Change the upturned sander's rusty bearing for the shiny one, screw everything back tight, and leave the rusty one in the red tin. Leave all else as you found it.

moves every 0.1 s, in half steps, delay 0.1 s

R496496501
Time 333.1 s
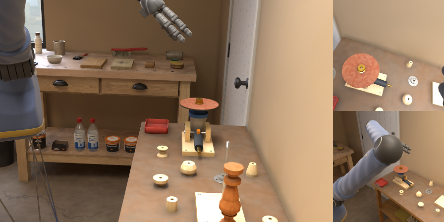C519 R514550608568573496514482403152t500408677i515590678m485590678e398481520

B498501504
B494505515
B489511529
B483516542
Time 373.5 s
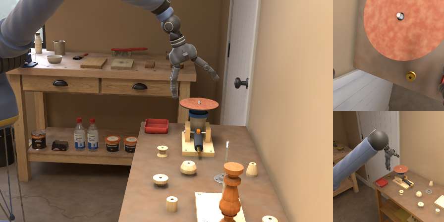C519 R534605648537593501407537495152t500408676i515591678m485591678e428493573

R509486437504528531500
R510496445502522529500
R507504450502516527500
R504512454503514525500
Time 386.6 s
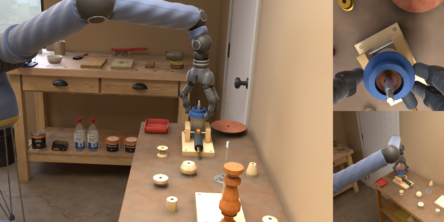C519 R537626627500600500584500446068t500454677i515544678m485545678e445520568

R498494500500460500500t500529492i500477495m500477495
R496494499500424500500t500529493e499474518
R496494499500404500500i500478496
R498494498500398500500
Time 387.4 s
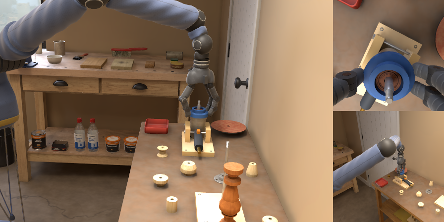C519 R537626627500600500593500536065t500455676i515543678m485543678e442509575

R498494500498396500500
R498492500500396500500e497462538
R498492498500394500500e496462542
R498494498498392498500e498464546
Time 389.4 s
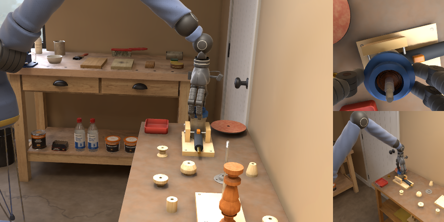C519 R538626627500600499477499403065t500455676i515543678m485543678e436474631

R496492499500406500500e511510495
R496492499500406498500e509510491
R496490499500404500500e509510491
R496492499500404500500e513510494
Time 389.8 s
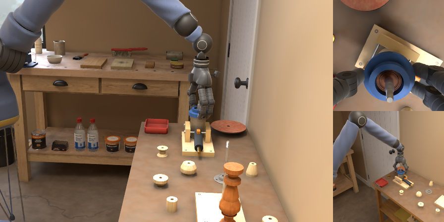C519 R538626627500600499546499411065t500455676i515543678m485543678e436473634

R496492499500406500500e511510495
R496490499500412500500e511510495
R496490499500444500500e513512496
hold
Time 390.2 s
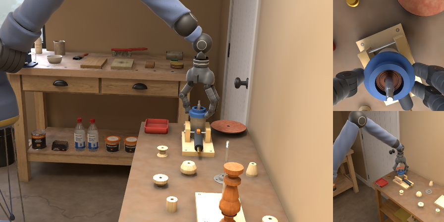C519 R537626627500600500592500461065t500455676i515543678m485543678e436473633

hold
R496492501500500500500
R496496499
hold
hold
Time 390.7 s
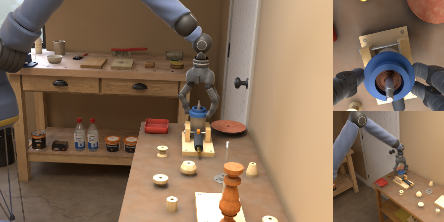C519 R537626627500600500595500469065t500455676i515543678m485543678e436473633

hold
R496492499t500524494i500480496m500480496
R496492499500502500500t500510498i500492499m500492499
Rt500499500i500501500m500501500
R496490501500502500500t500498500i500502500m500502500
R496492501500504500500t500497500i500503500m500503500
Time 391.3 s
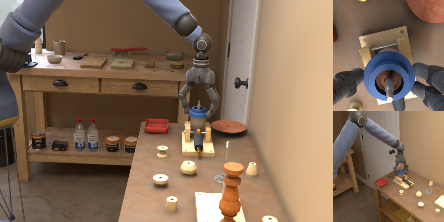C519 R537626627500600500595500469069t500454676i515545678m485545678e436473633

R498494500t500496500i500503500m500503500
Rt500496500i500505500m500504500
R498496500500510500500i500504500
R498498500502548500500i500502500
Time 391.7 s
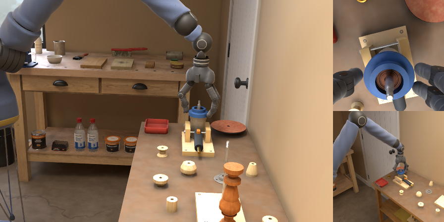C519 R537625627500600500594500466076t500450676i515549678m485549678e436473633

R498498500502586500500m500501500
R498498498500604500500
R498496500500610500500
R498496502500610500500
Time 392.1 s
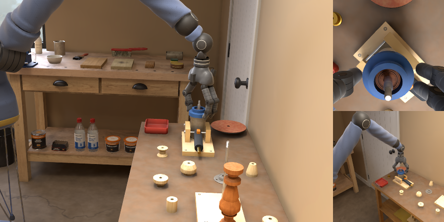C519 R538626627500600500556500417078t500449676i515550678m485550678e436475623

R498496502500608500500
R498496502500608500500
R498496500500610500500
R498498500500610500500
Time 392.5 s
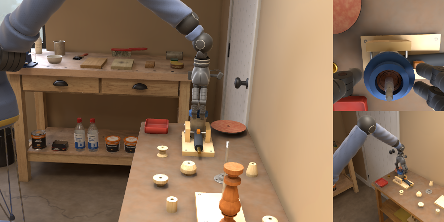C519 R538625627500600500477500403078t500449676i515550678m485550678e436479609

R498498500500608500500
R498496500500608500500
R498496500500610500500
R498498500500610500500
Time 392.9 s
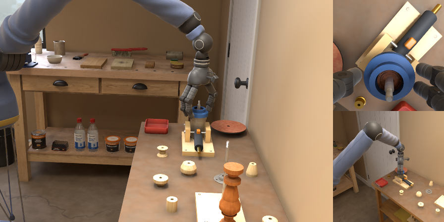C519 R538625627500600500413500450078t500449676i515550678m485550678e437486596

R496498499500608500500
R496498499500606500500
R496496499500606500500
R498496500502604500500
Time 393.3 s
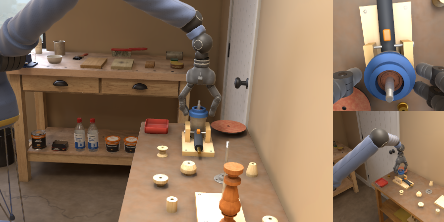C519 R538626627500600500404501528078t500449676i515550678m485550678e439496586

R498496498502604502500
R496498499500604502500
R496498499500604500500e517544478
R496496499500602500500
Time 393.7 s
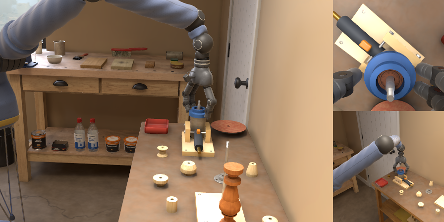C519 R538626627500600500451500587078t500449676i515550678m485550678e442506577

R496496499500600500500
R496496501500600500500
R496498501502600500500
R496496499502598500500
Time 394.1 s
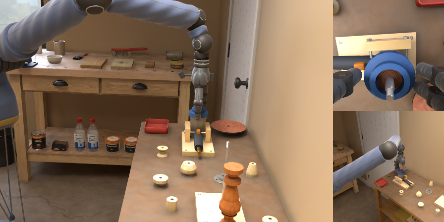C519 R537625627500600500525500597078t500449676i515550678m485550678e444514572

R496498499500598500500e515536492
R496498501500598500500
R495496503500594500500
R496496499502590500500e514528498
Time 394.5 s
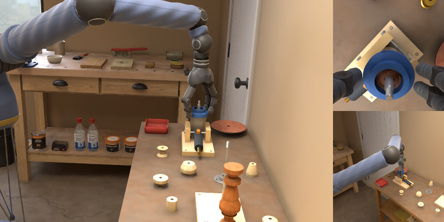C519 R537625627500600500583500556078t500449676i515550678m485550678e445522568

R496496499502588500500e505496509
R496496501500588500500
R496494501500586500500
R498498502502586500500e513534494
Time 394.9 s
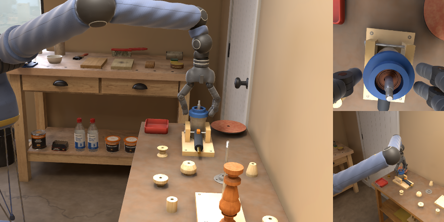C519 R537625627500600500600500493078t500449676i515550678m485550678e446523567

R498498500502588500500e506508503
R496498499500566500500e502486512
R496494499
R496494501500506500500
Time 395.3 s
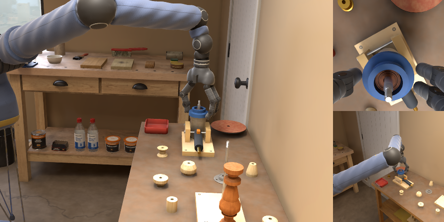C519 R537626627500600500582500443078t500449676i515550678m485550678e446524567

R498496500
Rt500501500i500499500m500499500
Rt500505500i500495500m500495500e503500505
R496496499500498498500e501490508
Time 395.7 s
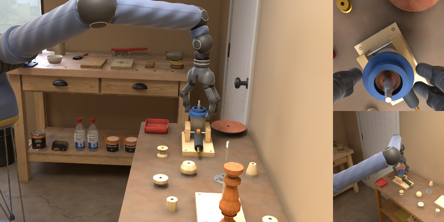C519 R537625627499600500582500443078t500449676i515550678m485550678e446524568

Rt500505500i500495500m500495500e501488508
R496496499500496500500t500499500i500495500m500495500
Rt500499500i500495500m500495500
R496498499500498500500t500501500i500499500m500499500
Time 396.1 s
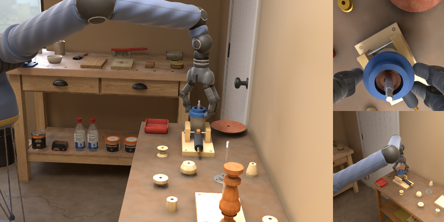C519 R537625627500600500583500444071t500451677i515545678m485545678e445521569

R496496499500472500500t500510499i500496499m500496499
R496496499500434500500t500517498i500491499m500491499
R496496499500408500500t500521497i500487498m500487498
R496496499500400500500i500487498
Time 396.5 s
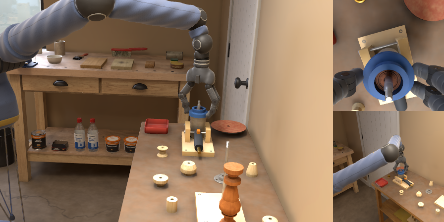C519 R537625627500600500596500473068t500453677i515544678m485544678e445519570

R496496497500400498500i500485498m500485498e495466523
R498496498500400498500t500519496
R498494498500400500500
R498496498498398500500
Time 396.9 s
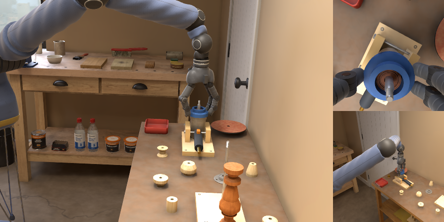C519 R537625627500600500589500546067t500454677i515544678m485544678e443510574

R498494500498396498500e497464534
R498494498500396500500
R498494498500396500500
R498494498500396500500e498462542
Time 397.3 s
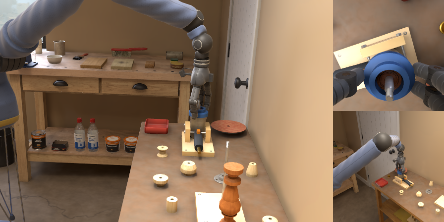C519 R537625627499600500531500595067t500454676i515544678m485544678e441502580

R498494500498396498500
R498494500498394498500
R498494500500392500500
R498494500498392500500e500466557
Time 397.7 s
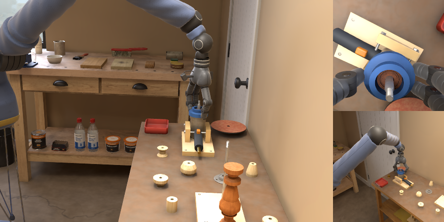C519 R537625627500600500455500589067t500454676i515544678m485544678e439493589

R498494500498390498500
R498494500500390498500
R498494500500390498500e502474559
R498494500500390498500
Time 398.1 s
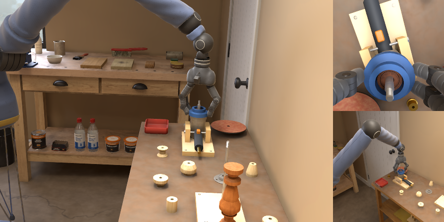C519 R538626627499600500404499528067t500454676i515544678m485544678e437485600

R496494501498392498500
R496494501500392498500
R496494501500390498500
R496492499500390498500
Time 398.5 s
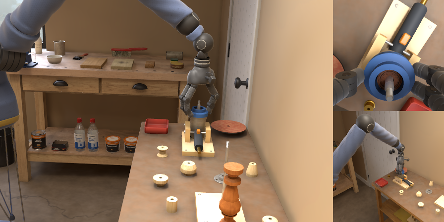C519 R538626627499600500414499449067t500454676i515544678m485544678e436478614

R496494501500390498500e509492564
R496494501500392498500
R496492499500394500500
R496492499502398500500e511506534
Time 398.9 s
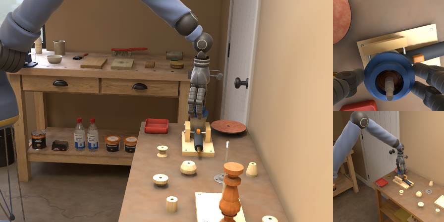C519 R538626627500600499478499402067t500455676i515544678m485544678e436474628

R496492499502402500500e511508508
R494492499500404498500e509508495
R496494499500406498500e511510493
R496492499500406500500e511512493
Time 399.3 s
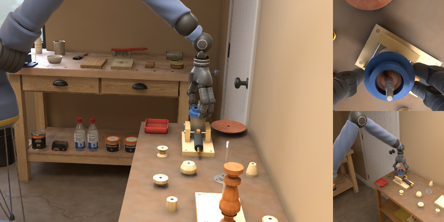C519 R538625627500600500549500413067t500455676i515544678m485545678e436473633

R496492499500406500500e513512496
R496494499500406500500e513510496
R496494499500432500500
R498494500500470500500e513512496
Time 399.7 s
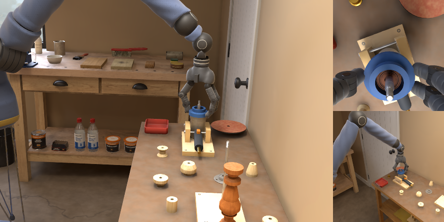C519 R537625627500600500590500457067t500455676i515544678m485545678e436473633

hold
hold
R498494500500502500500t500517497i500486498m500486498
Rt500508499i500494499m500494499
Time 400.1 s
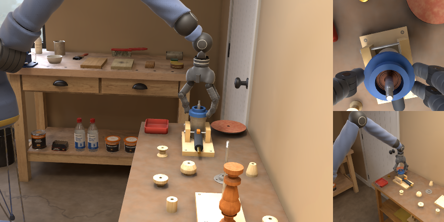C519 R537625627500600500595500469067t500454676i515544678m485544678e436473633

R496494499500502500500t500499500i500501500m500501500
R496494499500504500500t500498500i500502500m500502500
Rt500497500i500503500m500503500
R498494500500510500500t500497500i500504500m500504500
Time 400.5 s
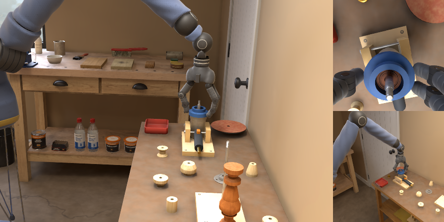C519 R537625627500600500595500468071t500452676i515546678m485547678e436473632

R498496500500546500500t500497500i500504500
R498498500500586500500
R498498500500606500500
R498496500500610498500t500499500
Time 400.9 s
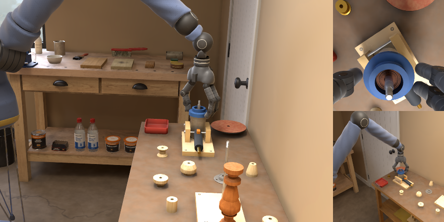C519 R538625627500600500572500431078t500449676i515549678m485550678e436474627

R498496502500610498500
R496496501500610500500
R498496500500610500500
R498496500500608500500
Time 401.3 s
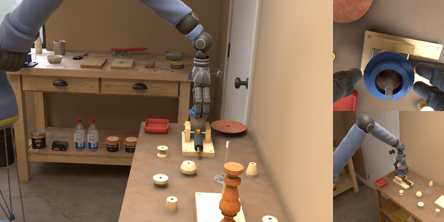C519 R538625627500600500498500400078t500449676i515550678m485550678e436478613

R498498500502608500500
R498496500500610500500
R498496500500610500500
R498496500500608500500
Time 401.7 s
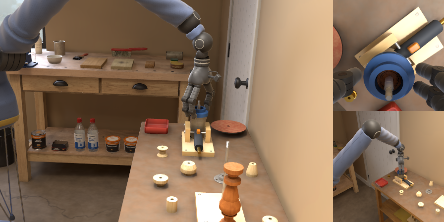C519 R538625627500600500426500433078t500449676i515550678m485550678e437484599

R498498500500608500500
R496496499500610500500
R496496499500608500500
R496496499500604500500
